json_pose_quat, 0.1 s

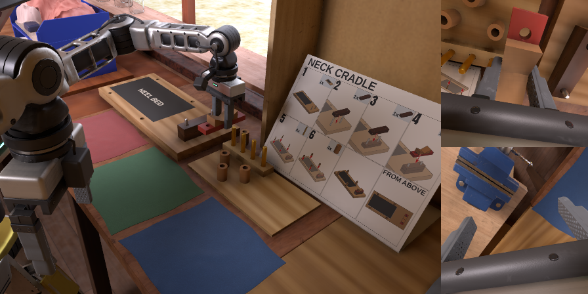R 303 -159 1155, 0 0 -100, 0 100 0, 110. L 463 379 1009, 0 0 -100, -68 73 0, 33. Base. Camera 520 -501 1517, -6 83 -56, 100 8 1
{"right": {"position": [0.303, -0.159, 1.155], "rotation": [0.000, 0.000, -1.000, 0.000], "gripper": 0.110}, "left": {"position": [0.463, 0.379, 1.009], "rotation": [0.001, -0.365, 0.931, 0.000], "gripper": 0.033}, "base": [0.000, 0.000, 0.000]}

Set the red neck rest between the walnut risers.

{"right": {"position": [0.302, -0.159, 1.155]}, "left": {"position": [0.446, 0.399, 1.009], "rotation": [0.000, -0.365, 0.931, 0.000], "gripper": 0.000}}
